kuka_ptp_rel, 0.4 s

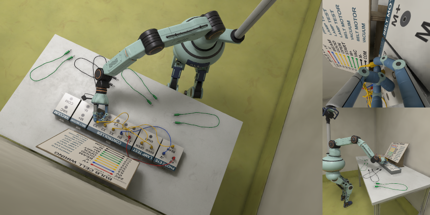R joints 60 69 64 105 62 75, 517 -553 81, 95 0 -30, -26 49 -83, 17, tips 0 28 100, 11 -5 141, -6 7 142. Torso joints 269. Base. Camera 871 -331 1531, -31 8 -95, -9 99 11

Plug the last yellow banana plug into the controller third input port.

PTP_REL {A1 0.01, A2 0.16, A3 0.09, A4 0.12, A5 0.07, A6 -0.26}
GRIP(1.9)
SET_thumb({thumb_x 0.0, thumb_y 1.1, thumb_z 1.9})
SET_index({index_x 1.2, index_y 0.1, index_z 0.9})
